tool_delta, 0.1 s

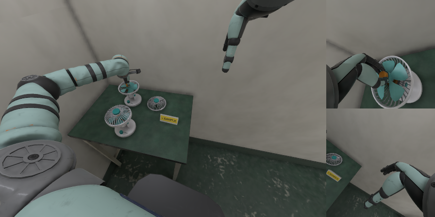R 140 126 253, 0 100 0, 37 0 93, 81, tips 13 -10 103, 18 89 104, 3 90 105. L -236 444 574, 0 100 -1, 43 -1 -90, 16, tips 13 -25 104, 17 -53 105, 3 -54 105. Base. Camera 593, -3 77 64, 100 4 0

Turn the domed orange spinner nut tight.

R500500500 L500500501500500552484t501485495i499513495m501506498 B500500500
